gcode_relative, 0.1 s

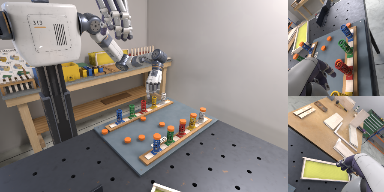R 633 31 1337, 0 0 -100, 100 0 0, 96, tips 15 -12 123, 21 106 124, 4 106 125, -13 107 122, -28 104 102. L 389 395 969, 1 0 -100, -51 86 0, 48, tips 15 -3 124, 15 -90 126, 6 -43 74, -10 -40 66, -21 -40 60. Base. Camera 1039 -214 1378, -69 59 -43, 65 76 1

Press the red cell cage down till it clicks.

T2 G91 G1 X-0.7 Y-14.8 Z-5.7 A0.0 B0.0 C0.0 S48.1
